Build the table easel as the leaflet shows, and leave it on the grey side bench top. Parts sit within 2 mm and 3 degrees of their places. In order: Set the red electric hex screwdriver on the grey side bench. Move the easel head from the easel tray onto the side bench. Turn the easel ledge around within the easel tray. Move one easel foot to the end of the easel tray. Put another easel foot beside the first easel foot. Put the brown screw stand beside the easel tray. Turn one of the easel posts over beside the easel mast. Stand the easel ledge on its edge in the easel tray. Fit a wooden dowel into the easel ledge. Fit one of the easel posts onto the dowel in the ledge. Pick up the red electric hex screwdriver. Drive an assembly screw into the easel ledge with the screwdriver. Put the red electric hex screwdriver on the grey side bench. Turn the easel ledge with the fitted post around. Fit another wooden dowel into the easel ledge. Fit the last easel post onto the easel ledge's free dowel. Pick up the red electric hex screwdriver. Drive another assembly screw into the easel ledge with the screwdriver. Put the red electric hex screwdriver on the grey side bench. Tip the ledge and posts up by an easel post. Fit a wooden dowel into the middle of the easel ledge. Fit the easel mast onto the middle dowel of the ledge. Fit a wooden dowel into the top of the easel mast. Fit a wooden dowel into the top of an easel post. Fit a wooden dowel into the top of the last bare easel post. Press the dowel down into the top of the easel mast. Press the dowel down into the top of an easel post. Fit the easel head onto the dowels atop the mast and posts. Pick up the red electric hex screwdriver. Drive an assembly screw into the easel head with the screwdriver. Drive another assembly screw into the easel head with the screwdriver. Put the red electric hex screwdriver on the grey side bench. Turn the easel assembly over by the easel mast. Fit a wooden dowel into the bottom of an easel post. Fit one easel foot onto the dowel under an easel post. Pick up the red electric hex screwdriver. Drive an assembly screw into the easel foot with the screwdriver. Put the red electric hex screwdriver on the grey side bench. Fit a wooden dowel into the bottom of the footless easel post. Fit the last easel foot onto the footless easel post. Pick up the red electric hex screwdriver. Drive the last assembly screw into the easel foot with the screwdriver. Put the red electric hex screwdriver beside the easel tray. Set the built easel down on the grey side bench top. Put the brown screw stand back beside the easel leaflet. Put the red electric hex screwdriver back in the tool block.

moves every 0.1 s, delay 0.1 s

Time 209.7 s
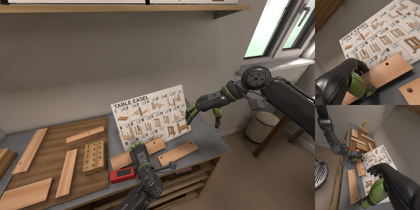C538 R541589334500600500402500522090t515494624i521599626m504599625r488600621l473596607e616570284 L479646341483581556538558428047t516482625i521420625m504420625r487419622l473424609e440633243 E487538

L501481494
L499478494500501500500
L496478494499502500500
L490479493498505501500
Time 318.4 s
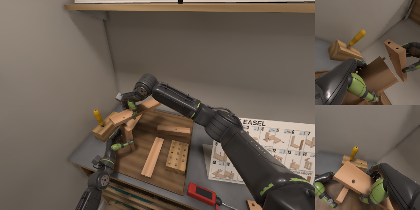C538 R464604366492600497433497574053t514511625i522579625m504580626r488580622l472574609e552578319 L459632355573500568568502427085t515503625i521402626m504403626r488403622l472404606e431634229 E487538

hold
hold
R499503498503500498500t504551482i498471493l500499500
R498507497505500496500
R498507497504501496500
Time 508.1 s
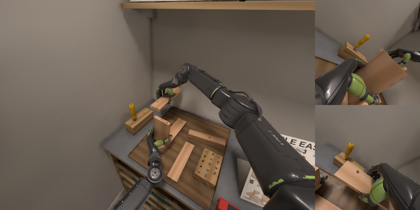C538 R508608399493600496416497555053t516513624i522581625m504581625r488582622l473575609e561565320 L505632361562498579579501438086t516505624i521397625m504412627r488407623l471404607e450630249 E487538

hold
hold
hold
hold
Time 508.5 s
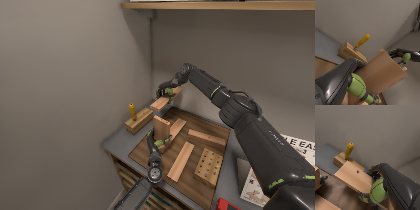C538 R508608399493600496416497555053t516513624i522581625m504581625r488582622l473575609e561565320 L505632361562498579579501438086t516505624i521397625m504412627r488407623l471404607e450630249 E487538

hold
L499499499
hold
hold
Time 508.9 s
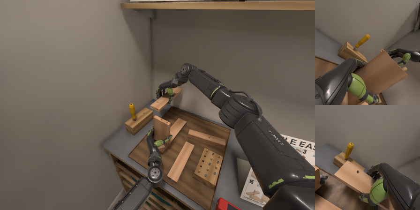C538 R508608399493600496416497555053t516513624i522581625m504581625r488582622l473575609e561565321 L505632361562498579579501438086t516506624i521397625m504412627r488407623l471404607e450630249 E487538

R499498498
hold
hold
hold
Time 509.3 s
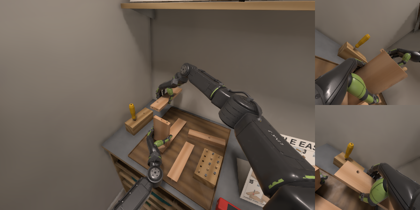C538 R508608399493600496416497555053t516513624i522581625m504581625r488582622l473575609e561565321 L505632361562498579579501438086t516506624i521397625m504412627r488407623l471404607e449630249 E487538

hold
hold
hold
hold
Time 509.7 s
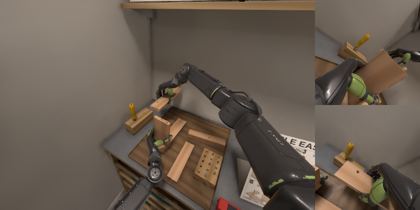C538 R508608399493600496416497555053t516513624i522581625m504581625r488582622l473575609e561565321 L505632361562498579579501438086t516506624i521397625m504412627r488407623l471404607e449630249 E487538

hold
hold
R492492493501499500500
R484485487501498499500
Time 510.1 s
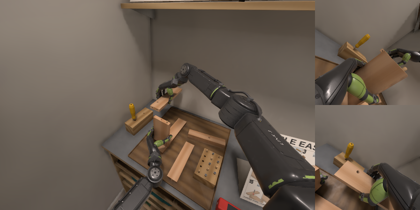C538 R507608399493600496416497554053t516513624i522581625m504581625r488581622l473575609e562565320 L505632361562498579579501438086t516506624i521397625m504412627r488407623l471404607e449630249 E487538

R477478480501497499500
R471475475501496499500
R465474471501495499500
R461475468501494499500e495490501
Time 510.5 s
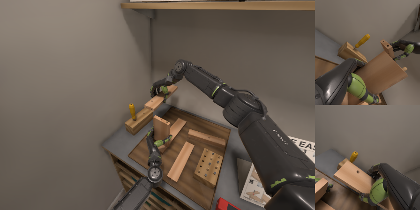C538 R497599390495600497413497550053t516513624i522581625m504581625r488582622l473575609e563562320 L505632361562498579579501438086t516506624i521397625m504412627r488407623l471404607e449630249 E487538

R459478466502494499500e494489501
R459482465502494499500e490491502
R464486468501495500500e489493502
R469489473500495500500
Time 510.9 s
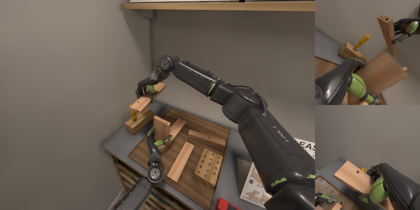C538 R480591376497600498409498542053t516513624i522581625m504581625r488582622l473575609e561558321 L505633361562498579579501438086t516506624i521397625m504412627r488407623l471404607e450630249 E487538

R476491479501496500500
R483493484501498499500
R489495490500499500500
R493496494500499500500
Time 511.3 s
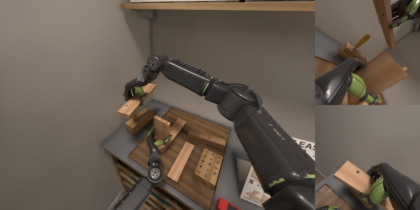C538 R470588368497600499407498538053t516513624i522581625m504581625r488582622l473575609e557557322 L505633361562498579579501438086t516506624i521397625m504412627r488407623l471404607e450630249 E487538

R497498497
R499498498
hold
Lt497446497i501521504r500508500l499506502
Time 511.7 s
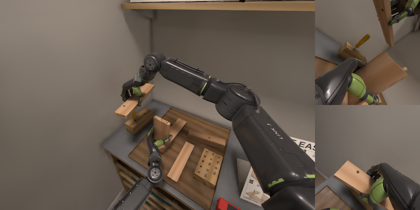C538 R469588367497600499407498537053t516513624i522581625m504581625r488582622l473575609e557557322 L505633361562498579579501438086t516506624i521397625m504412627r488407623l471404607e450630249 E487538

Rt501552479l499499500
hold
L496499499m501513498l500503501 B500500498
L493499499500499500500 B499499495
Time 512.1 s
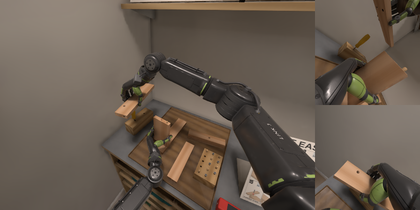C538 R469588367497600499407498537053t514513624i522581625m504582626r488582622l473575609e557557322 L505633361562498579579501438086t515506624i522397625m504412627r488407623l471405607e449630249 E487538

L489499500500498500500 B499498492
L486499500500497500500 B498498490
L483499500500497500500 B498498487
L480499500500497500500 B497497484
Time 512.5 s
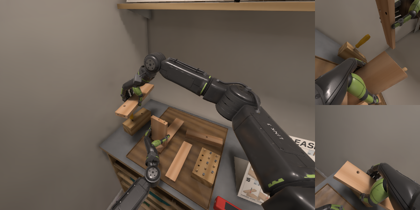C538 R469588367497600498407498537053t514513624i522581625m504582626r488582622l472575609e557557321 L500633362559498580580500441086t515506624i522397625m505412627r488407623l471404606e448631248 E487538

Rt504552479l500499500 L477499500500496501500 B497496482
L476499500500496501500 B496496481
L475499499500496501500 B496496479
L473499499500495500500 B496496478
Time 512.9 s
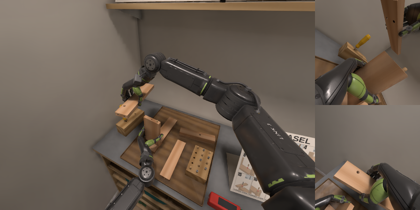C538 R469588367497600498407498537053t514513624i522581625m504582626r488582622l473575609e558557321 L490633363555498583583500445086t515506624i522397625m505412627r488407623l471404606e444631246 E487538

L473499498500495500500e487500497 B497495477
L472500498500495501500 B497495477
L473500498500496501500 B496496478
L475500498500496500500t499446497i499521504 B496496479
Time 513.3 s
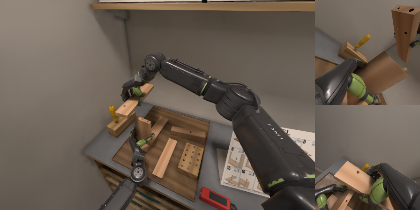C538 R469588367497600499407498537053t514513624i522581625m504582626r488582622l473575609e558557321 L478633363549498587587500451086t515506624i522397625m505412627r488407623l471404606e438632244 E487538

L476500497500496500500 B496496480
L478500497500496501500 B497496482
Rt505552480i499470493 L481500497500497501500 B497497484
L484500497500497500500 B498497486
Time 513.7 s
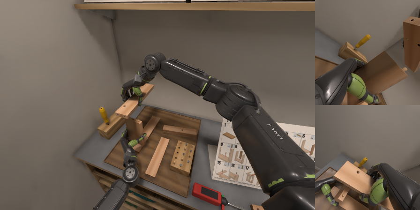C538 R469588367497600499407498537053t514513624i522581625m504582626r488582622l473575609e557557321 L468633362544498590590501456086t515505624i521397625m505412627r488407623l471404606e435632242 E487538

L487500497 B498498489
L491500497500498501500 B499498492
L494500498 B499499495
hold
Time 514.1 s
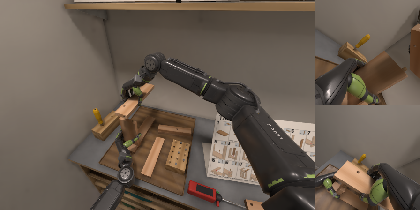C538 R469588367497600499407498537053t515513624i522581625m504581626r488582622l473575609e557557322 L463633362541498591591501459086t515505624i521397625m505412627r488407623l471404606e433632241 E487538

hold
hold
Lt500446497m500513498
hold
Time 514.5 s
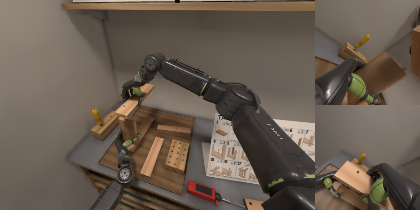C538 R469588367497600499407498537053t515513624i522581625m504581626r488582622l473575609e557557322 L462633362541498591591501459086t515505624i521397625m505412627r488407623l471404606e433632241 E487538

hold
R500508499 L500499499500500500500
R500517499
R501520499
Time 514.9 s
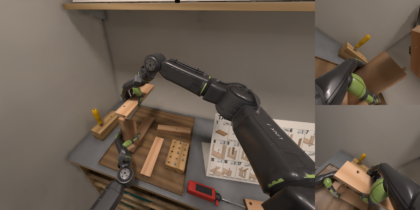C538 R469591367497600498407498537053t515513624i522581625m504581626r488582622l473575609e557559322 L462633362541498591591501459086t515505624i521397625m504412627r488407623l471404606e433632241 E487538

R501516499
R501511498
R500506498501499500500
hold
